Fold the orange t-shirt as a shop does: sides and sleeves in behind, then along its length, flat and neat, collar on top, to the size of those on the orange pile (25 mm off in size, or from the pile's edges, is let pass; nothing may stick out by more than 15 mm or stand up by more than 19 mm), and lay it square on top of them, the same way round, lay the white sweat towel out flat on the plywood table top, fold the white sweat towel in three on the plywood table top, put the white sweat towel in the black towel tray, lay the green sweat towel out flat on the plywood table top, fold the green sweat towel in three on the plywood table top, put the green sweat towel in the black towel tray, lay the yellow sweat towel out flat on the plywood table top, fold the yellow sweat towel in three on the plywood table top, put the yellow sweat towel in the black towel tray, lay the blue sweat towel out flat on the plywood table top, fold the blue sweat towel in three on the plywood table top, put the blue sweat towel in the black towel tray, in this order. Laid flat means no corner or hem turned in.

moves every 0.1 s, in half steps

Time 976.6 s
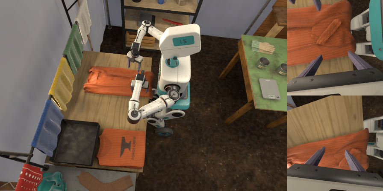C563 R495858493494599488588500452084e520806572 L510862441501599513600500492110e501794357

R458496498499528503500
R456496498496528501494e492492490
R454498497496530501500
R454498497499530503495
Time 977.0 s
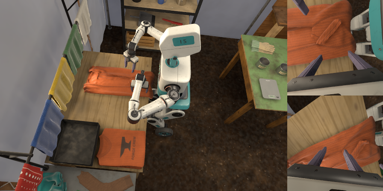C563 R485857492490599488575499434073e518805569 L510862441501599513600500492110e501794357

R455500496499530503500
R455500496499530503495
R456502498499530503500
R456502498500530504496
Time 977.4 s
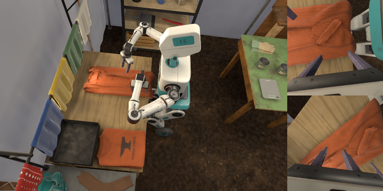C563 R475857491486599490558500418063e515805566 L510862441501599513600500492110e501794357

R457504496500530504500
R457506496499530503496
R458508498499528503500
R458508498500528504496
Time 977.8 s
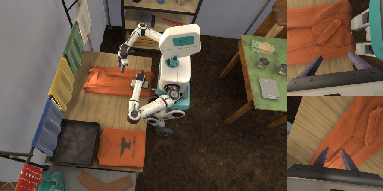C563 R466858491482598493538500408055e512805561 L510862441501599513600500492110e501794357

R460510497500528504500
R464510497499526503497
R464510497499524503500
R466510496499524503497e491498484
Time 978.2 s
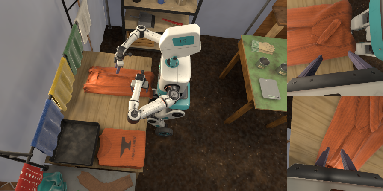C563 R458860490479598497519501402048e509806557 L510862441501599513600500492110e501794357

R469512498499522503500
R471510497499522503497
R471512499499520503500
R473510498499518503500
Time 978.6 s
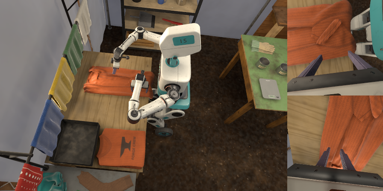C563 R451863489478597499503500400042e507806552 L510862441501599513600500492110e501793357

R478510498501516502500
R480508497501514502500
hold
R496502500499502503497
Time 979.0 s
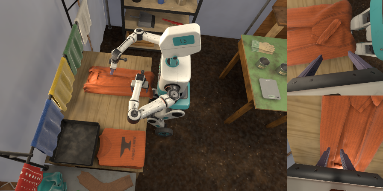C563 R447865489477597502493500400042e505807549 L510862441501599513600500492110e501793357

R500500500
R500500500500500500500
hold
hold
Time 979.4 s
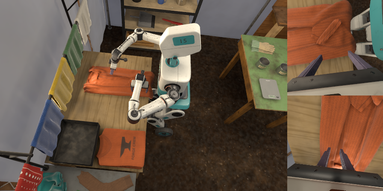C563 R447865489476597502493500400039e505807549 L510862441501599513600500492110e501793357

hold
R500506500
R499516498
R499524498
R499526498
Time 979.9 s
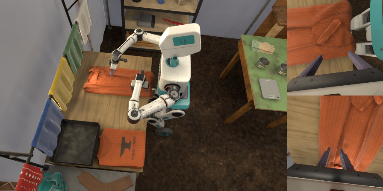C563 R447868489476597502493500400039e505809549 L510862441501599513600500492110e501793357

R497526499
R497528499
R499524498501502502500
R500518500
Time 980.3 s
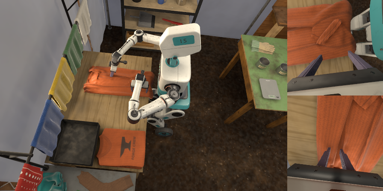C563 R446873488476597502492500400039e506812549 L510862441501599513600500492110e501793357

R500510500
R500504500500500500497
R500500500500500500496
R500500500500500500509
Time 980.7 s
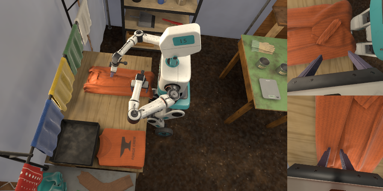C563 R446874488476597502492500400039e506812549 L510862441501599513600500492110e501793357

hold
hold
hold
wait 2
R500500500500500500494
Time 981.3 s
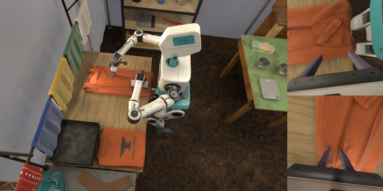C563 R446874488476597502492500400038e506812549 L510862441501599513600500492110e501793357

R501500502
hold
hold
hold
hold
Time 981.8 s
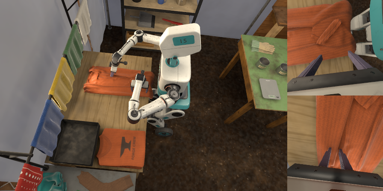C563 R447874489476597502492500400032e506812549 L510862441501599513600500492110e501793357

R500500500500500500494
hold
R499500503
hold
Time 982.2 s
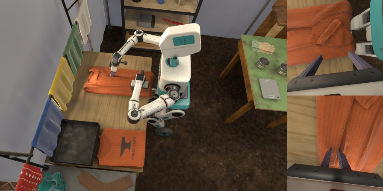C563 R446874489476597502492500400026e506812549 L510862441501599513600500492110e501793357

R500500500500500500495
R500500500
hold
hold
R501502502500500500495
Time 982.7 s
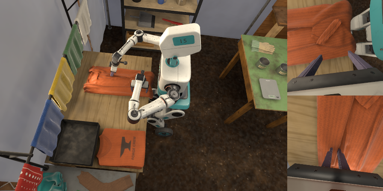C563 R446874489476597502492500400021e506812549 L510862441501599513600500492110e501793357

hold
hold
hold
R501500502500500500494
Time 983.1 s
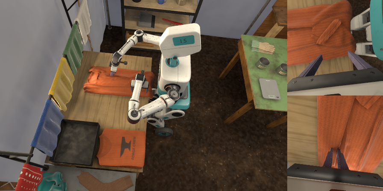C563 R447875489476597502492500400010e506812549 L510862441501599513600500492110e501793357

hold
R499500503
hold
R500500500500500500497
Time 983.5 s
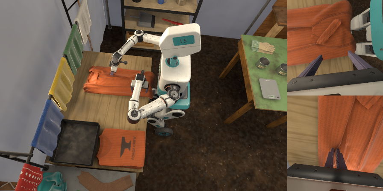C563 R447874490476597502492500400006e506812550 L510862441501599513600500492110e501793357

R500500500
hold
hold
R501502502500500500495
hold
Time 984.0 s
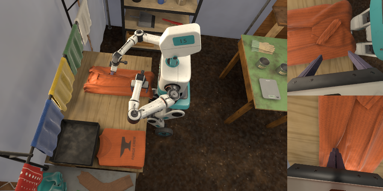C563 R447874490475597502492500400002e506812550 L510862441501599513600500492110e501793357

R501502502
hold
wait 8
R499494498
R499488498499498498500
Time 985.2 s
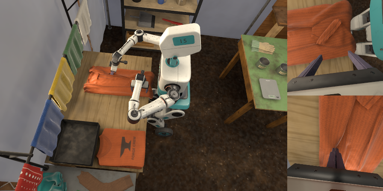C563 R447873490476597502492500400002e506812550 L510862441501599513600500492110e501793357

R498484494
R499486492e493484494
R500490489e496490495
R499496487e498500494
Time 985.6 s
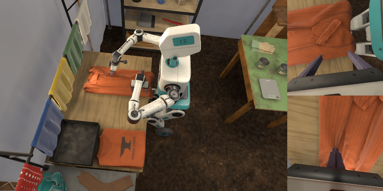C563 R446871488476597502493500400002e505810549 L510862441501599513600500492110e501794357

R498500486e496500489
R498504484
R498504484
R499506487
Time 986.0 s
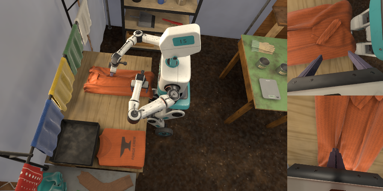C563 R446872485476597502493500400002e504810546 L510862441501599513600500492110e501793357

R500504494
hold
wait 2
R499504498
R499506498
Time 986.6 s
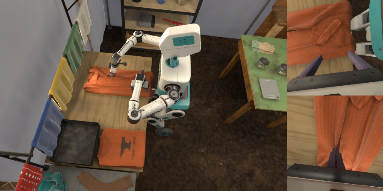C563 R446872484476597502493500400002e504811545 L510862441501599513600500492110e501794357

R499508498
R499508498
hold
hold
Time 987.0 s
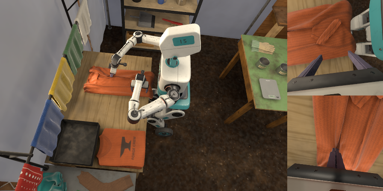C563 R446874484476597502493500400002e504811545 L510862441501599513600500492110e501794357

R502502499
hold
hold
R500500496500500500511
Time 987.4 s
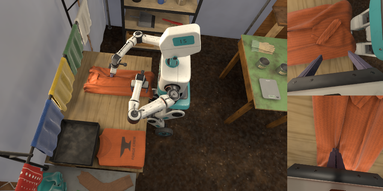C563 R446874484476597502493500400002e504811545 L510862441501599513600500492110e501794357

R499498492500500500519
R500494489
R501488491500502500516
R502474495
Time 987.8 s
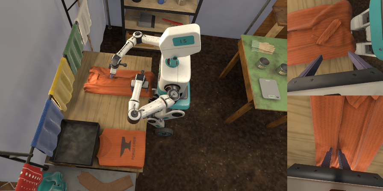C563 R446872482476597502492500400024e503811543 L510862441501599513600500492110e501794357

R503464497500500500504
R504464499499502498500
R508470503499506498504
R512474508499508496500
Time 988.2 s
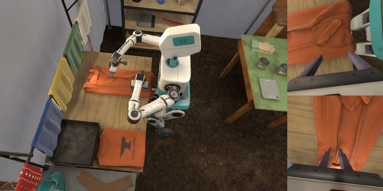C563 R448865482477597502489500401032e503808543 L510862441501599513600500492110e501794357

R514474514500508496503
R518476519500506496500
R522480523499506496504
R525482529499506496500e513490532
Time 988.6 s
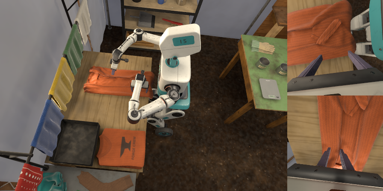C563 R452860486480598502484499401039e504806547 L510862441501599513600500492110e501794357

R525484531500508496503e511488528
R525488531501506497500e515492531
R525492531501506497500
R525494529 L500500500
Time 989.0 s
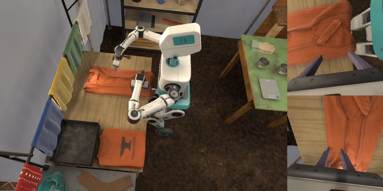C563 R457857493482598504480500402042e507804553 L510862441501599513600500492110e501793357

R521498526499504496500
R512498514
R504500505
hold
hold
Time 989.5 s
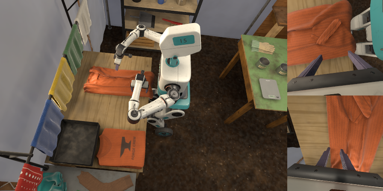C563 R460857496483598503478499402042e509804557 L510862441501599513600500492110e501793357

hold
B494500500
B483500500
B470500500
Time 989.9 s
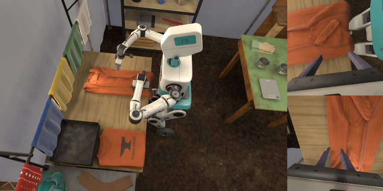C563 R464857495483599503478500402042e512804557 L515862440502599513600500492110e504793357

B459500500
B450500501
B443500501
B439500501
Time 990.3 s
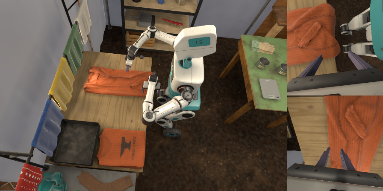C563 R487857493483599503479500402042e532804555 L537862438501599513600500493110e525793355

B436500500
B436500500
B438500501
B443500501
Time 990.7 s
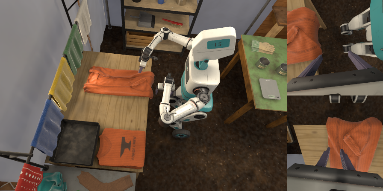C563 R514857491483598503479499402042e560804553 L565862436501599513600500493110e552793353

B450500500
B459500500
B469500501
B480500501
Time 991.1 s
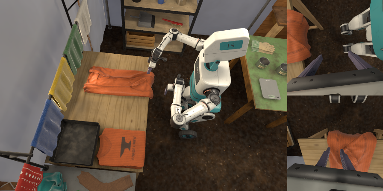C563 R531857490483598503479499402042e579804551 L582862435501599513600500493110e571793351

hold
hold
hold
hold
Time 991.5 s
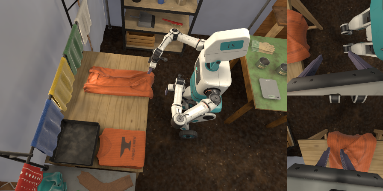C563 R531857490483599503479500402042e580804551 L582862435501599513600500493110e573793351

hold
hold
hold
R504500500 L496500500498494501500
R510500503497500499503 L490500497498488501497
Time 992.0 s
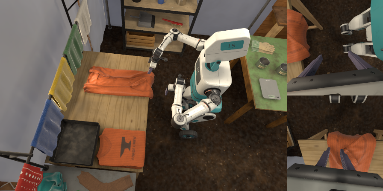C563 R532857489483598503479500402042e580804551 L582862435501599513600500495110e573793351

R510502504495500498500 L488500498498486501500
R512502504 L487500499496484500500
R512500504497500499500 L487500499496484500500
R512500504497500497500 L486500497496484501494
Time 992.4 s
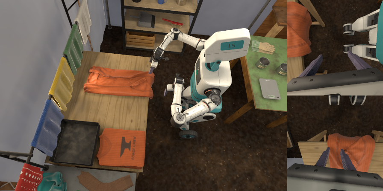C563 R534857490484599500479497402045e582805554 L579862434500599510600500506107e572792353

R512502504497500497500 L486502497496482501500
R514502503495500498500 L487502499496482501500
R514502503495500498500 L487500499496482500500
R512502504495500498500 L484500498496480500496
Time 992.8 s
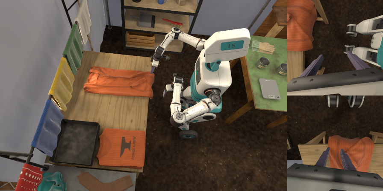C563 R537857491486599497479494402045e584806557 L576862434498600507598501520103e572792354

R512502504 L484500498496478501500
R515502505497500497500 L484500498496478501500
R515502505495500498500 L484500498496480500500
R515502505495498498503 L484502498496480500495
